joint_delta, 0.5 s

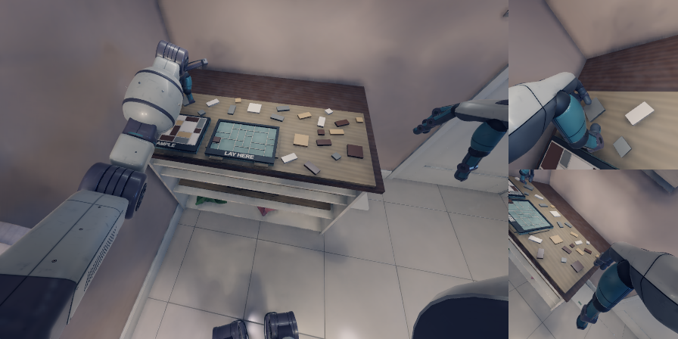R joints 5 46 50 138 65 -97 11, 426 -506 245, 0 0 -100, 100 0 0, 119, tips 21 -14 152, 30 130 154, 6 130 155. L joints 78 10 -29 61 7 -76 38, 988 156 63, -1 -1 -100, -95 -30 2, 32, tips 23 -22 136, 24 -94 138, 8 -54 93. Torso joints 451. Base. Camera 200 -11 615, 54 -9 -84, -16 -99 0

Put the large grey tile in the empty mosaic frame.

R500500501500501500500500 L553459502344434552593500t500500500i500500500m500500500
